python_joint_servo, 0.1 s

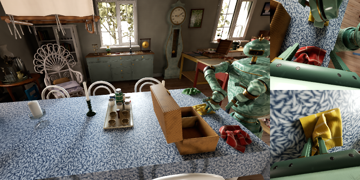R joints 111 -18 -113 67 134 -109 111, 483 76 23, 4 -34 -94, 12 -93 35, 20. L joints 99 74 -64 119 145 -105 -2, 458 275 197, 6 -42 -90, -99 -13 -1, 100. Torso joints 180. Base. Camera 1156 922 683, -6 -90 -44, -100 9 -3
right.servo_j([1.946, -0.317, -1.966, 1.177, 2.345, -1.896, 1.930])
right.gripper.move(0.020)
left.servo_j([1.720, 1.300, -1.109, 2.073, 2.536, -1.835, -0.041])
left.gripper.move(0.100)
torso.move(0.180)
base.move(0.000, 0.000, 0.000)

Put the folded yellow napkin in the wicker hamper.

right.servo_j([1.944, -0.317, -1.967, 1.177, 2.343, -1.895, 1.929])
